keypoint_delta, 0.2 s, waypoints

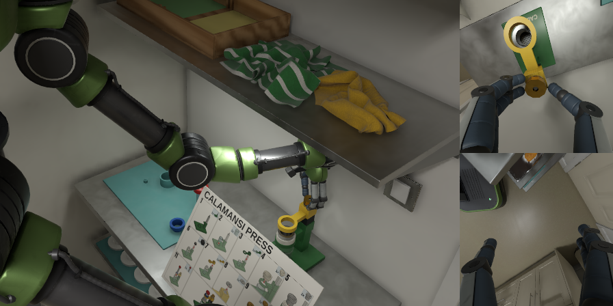R 244 974 394, 0 100 0, 100 0 7, 126, tips 0 -75 146, 12 74 147, -12 74 147. L 255 874 982, 1 100 0, -26 1 97, 37, tips 0 28 145, 12 -26 147, -12 -26 147. Base. Camera 1088, 2 59 80, 100 -4 0

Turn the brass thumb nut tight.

R499499501 L501499499482500483515501522t500496500i500505500m500506500 B500499500
